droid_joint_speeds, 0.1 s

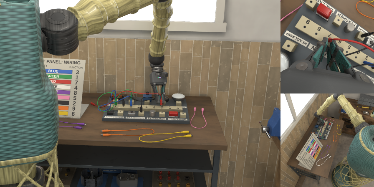R joints 119 53 3 84 128 64 -5, 544 -696 62, -48 -1 -88, -4 100 0, 11. Torso joints 845. Base. Camera -1227 -275 775, 92 -16 -35, -17 -99 2

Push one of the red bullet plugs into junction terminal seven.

[0.01, 0.07, 0.01, -0.10, 0.20, 0.08, 0.29, 1.00, 0.001, 0.000, 0.000, 0.00]
